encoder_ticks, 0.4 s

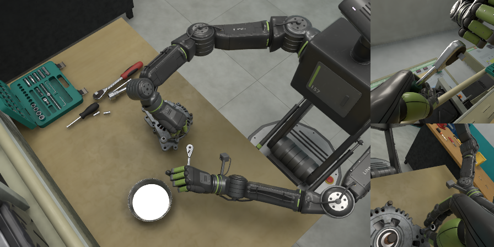R joints 89 40 -78 55 120 -103 -95, 527 -271 896, 2 1 -100, -44 90 0, 2, tips 15 38 123, 24 56 125, 6 55 124, -10 43 56, -22 42 51. L joints 70 8 -90 64 104 33 -36, 666 -146 913, 74 -58 -34, -21 27 -94, 0, tips 26 -67 106, 21 -44 62, 5 -40 64, -10 -36 59, -18 -33 50. Torso joints 300. Camera 855 181 1968, -30 -37 -88, -76 65 -1
3056,2508,1155,2679,3415,880,967,2,15,38,123,24,56,125,6,55,124,-10,43,56,-22,42,51,2843,2134,1021,2773,3227,2423,1636,0,26,-67,106,21,-44,62,5,-40,64,-10,-36,59,-18,-33,50,300

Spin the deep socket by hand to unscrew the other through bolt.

3063,2473,1149,2634,3396,823,884,0,16,47,121,23,52,123,6,51,122,-10,44,55,-22,42,51,2843,2134,1021,2773,3230,2422,1634,0,27,-84,91,20,-40,61,5,-40,63,-12,-38,57,-16,-36,49,300
